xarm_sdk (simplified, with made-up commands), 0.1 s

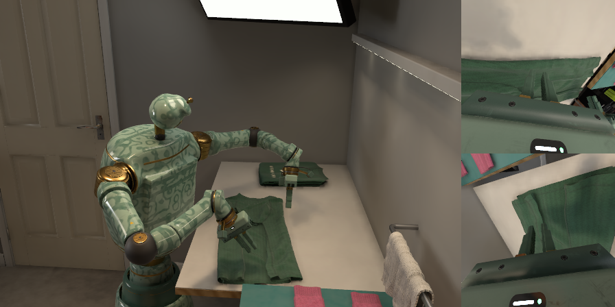R 513 -41 924, 47 32 -82, -71 -40 -57, 14. L 482 319 923, 15 -40 -91, 45 -79 42, 14. Base. Camera 1156 -1155 1708, -51 79 -33, 84 54 -1
right.set_servo_cartesian([513.3, -40.6, 924.0, -145.1, 2.2, -59.0])
right.set_gripper_position(107)
left.set_servo_cartesian([481.7, 319.1, 922.8, 155.1, 3.2, 27.9])
left.set_gripper_position(108)
base.move(0.0, 0.0, 0.0)

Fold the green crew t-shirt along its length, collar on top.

right.set_servo_cartesian([514.2, -25.8, 923.4, -145.0, 2.2, -57.7])
left.set_servo_cartesian([482.0, 319.1, 922.6, 155.1, 3.2, 27.9])
base.move(0.3, -1.5, -1.4)
